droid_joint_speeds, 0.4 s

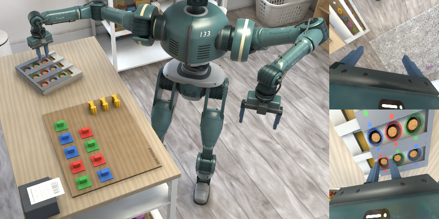R joints 108 125 -99 75 -102 93 -105, 81 -736 918, 0 0 -100, 83 -56 0, 28. L joints -33 129 36 100 121 -81 30, 441 327 1086, 0 0 -100, 0 100 0, 110. Torso joints 392. Base. Camera 1539 248 2092, -72 -18 -67, -26 97 2

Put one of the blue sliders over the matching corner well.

[0.10, -0.13, -0.10, 0.56, 0.02, 0.10, 1.40, 0.72, 0.00, 0.00, 0.00, 0.01, 0.00, 0.00, 0.00, 0.00, 0.001, 0.000, 0.000, 0.000]
